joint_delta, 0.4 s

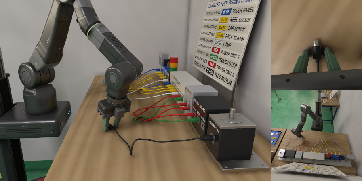R joints 34 45 84 9 69 -160, 409 -273 865, -18 29 -94, 85 53 0, 34. Torso joints 432. Base. Camera 455 -1025 1242, 6 95 -30, 100 -7 -1

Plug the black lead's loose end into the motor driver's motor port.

R499500501497500500466 B500500500
